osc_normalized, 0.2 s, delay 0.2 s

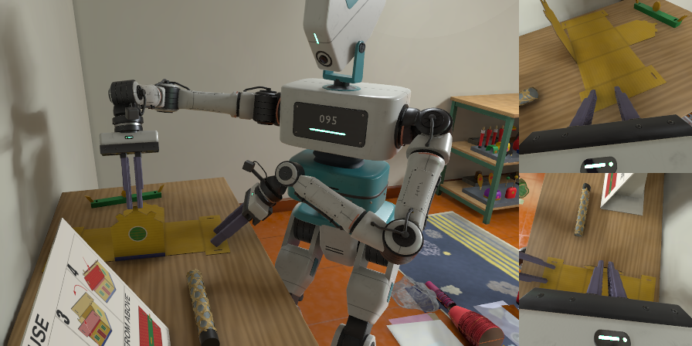R 546 -303 157, 29 30 -91, 73 -68 1, 11. L 370 -198 19, 34 -62 -70, -88 -48 0, 44. Base. Camera 1148 394 579, -80 -48 -36, -52 86 1

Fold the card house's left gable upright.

[-0.136, -0.148, -0.087, 0.070, -0.075, -0.004, 0.87, 0.000, 0.000, 0.000, 0.000, 0.000, 0.000, 0.31, 0.000, 0.000, -0.001]
